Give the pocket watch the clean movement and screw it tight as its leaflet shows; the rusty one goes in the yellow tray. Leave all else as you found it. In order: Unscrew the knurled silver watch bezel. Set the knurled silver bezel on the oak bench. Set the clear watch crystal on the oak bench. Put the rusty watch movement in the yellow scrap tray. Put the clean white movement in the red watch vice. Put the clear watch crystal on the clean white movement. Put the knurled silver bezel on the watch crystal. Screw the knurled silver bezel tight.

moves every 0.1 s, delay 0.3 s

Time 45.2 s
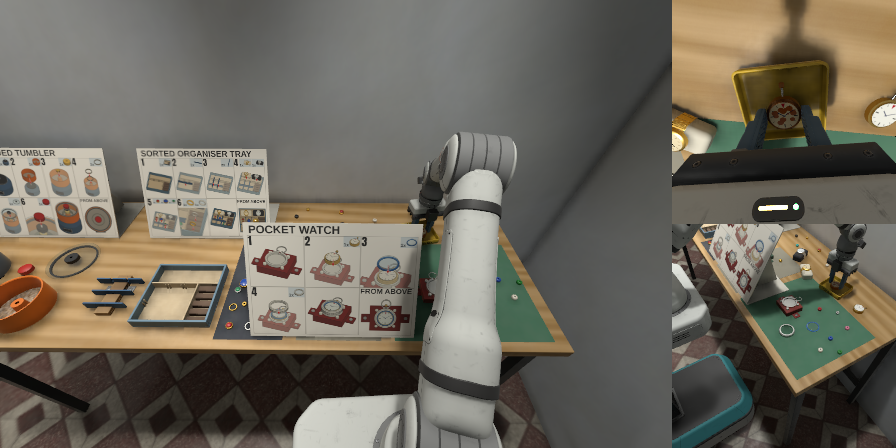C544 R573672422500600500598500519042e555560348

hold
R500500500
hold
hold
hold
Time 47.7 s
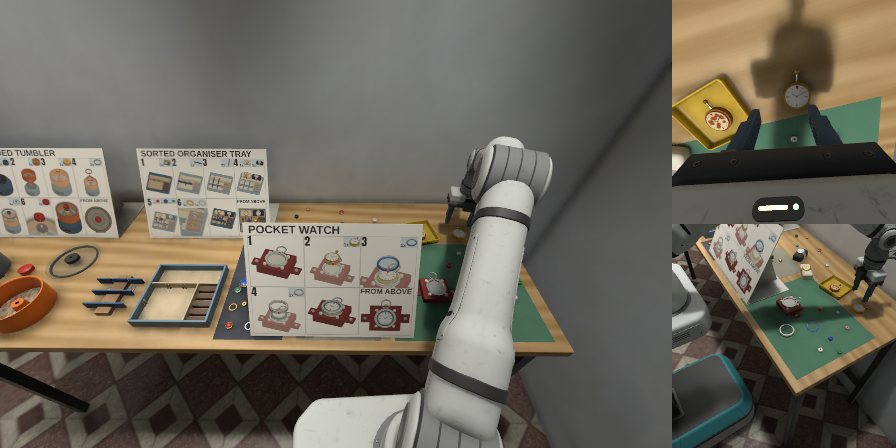C544 R607663423499600500597500476058e572566346

hold
hold
hold
hold
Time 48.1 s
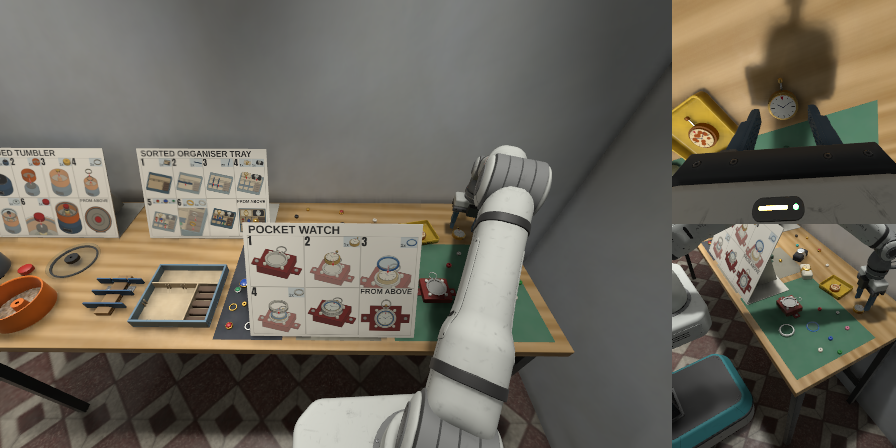C544 R609668423500600500596500474058e573569347

R499507499500499500496
R499515499
R499518499
R500515499
R500508499
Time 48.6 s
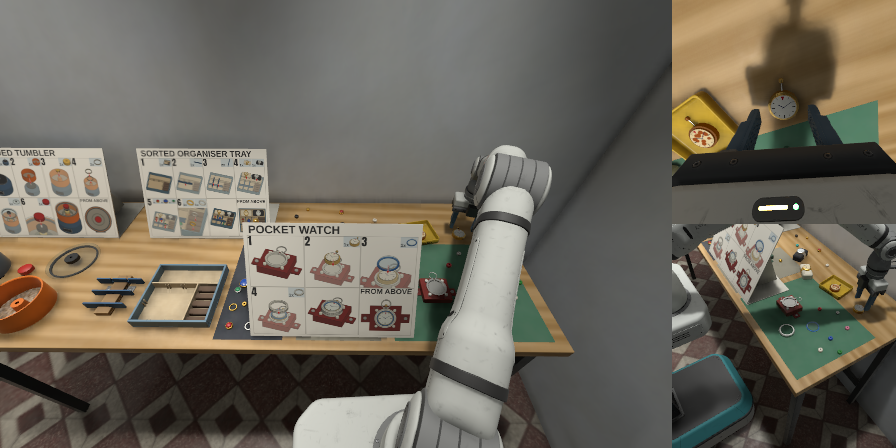C544 R608670423500600500597500475054e573570348

hold
hold
hold
R500500500500500500482
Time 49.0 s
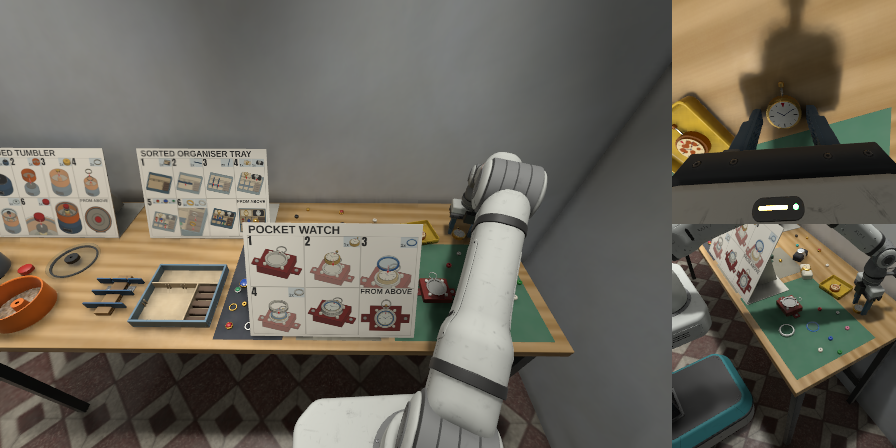C544 R608675423500600500597500475054e574572348

hold
hold
hold
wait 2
R500494500
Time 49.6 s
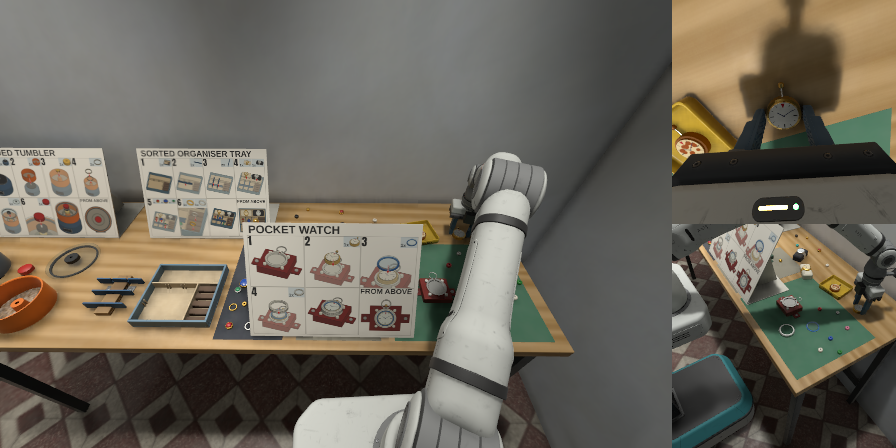C544 R608675423500600500597500475043e574572348

R500484500500500500490
R500472500
R499464499
R493467488500499500500
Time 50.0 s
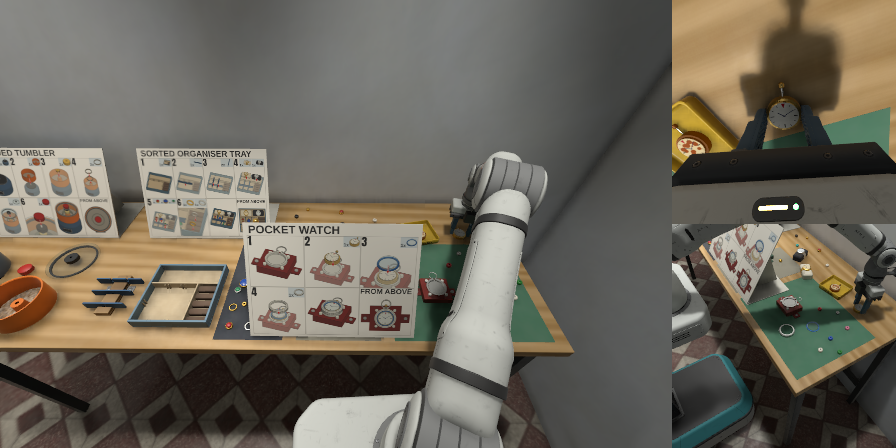C544 R608672423500600500597500475042e573571348

R481479470500496500500
R472490455500494500500
R468496449499494500500
R468499448499494501500
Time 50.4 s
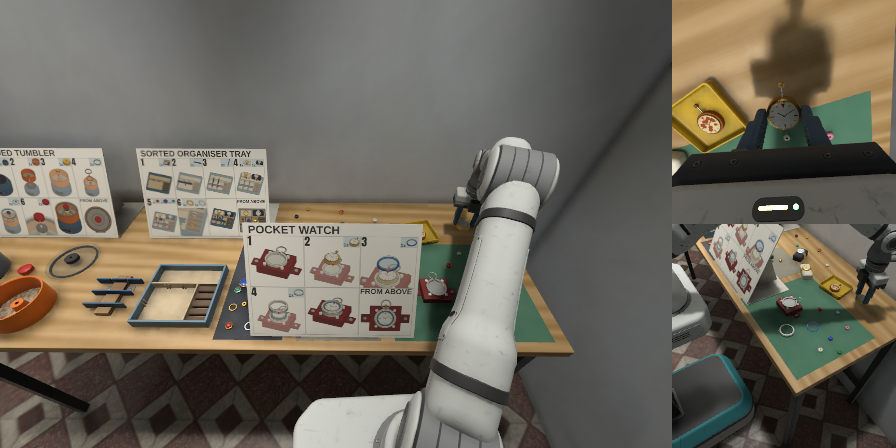C544 R605660417500600500597500477042e570559342

R468499447499493501500
R467499446500493501500
R467499447500494500500
R467500448499494500500
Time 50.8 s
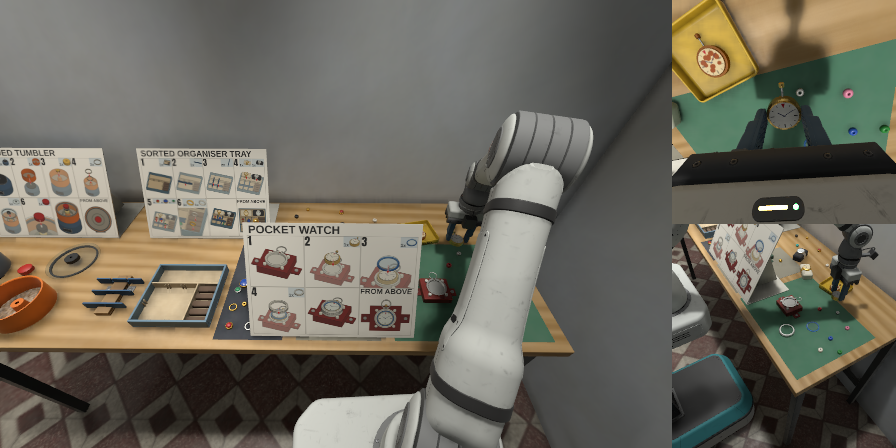C544 R592659396500600500599500486042e563542329

R468500448499494500500
R473504455499494500500
R481511468
R489516483499498501500
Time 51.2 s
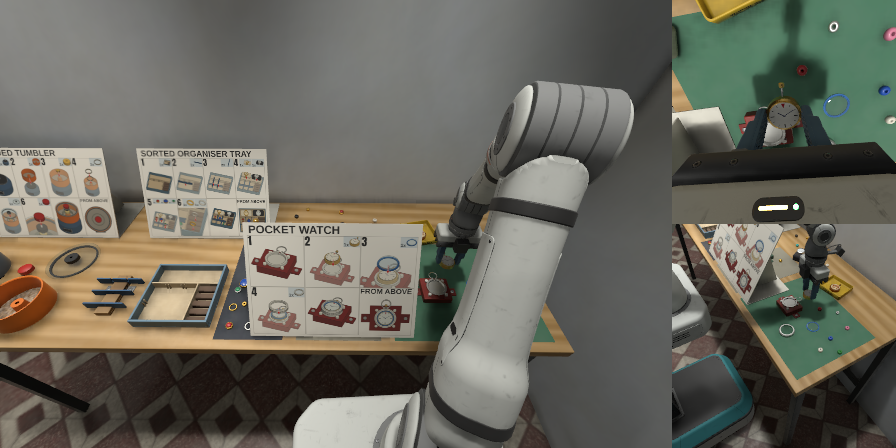C544 R578659374500600500600500495042e555531317

R496515494
R499509498
R500504500
hold
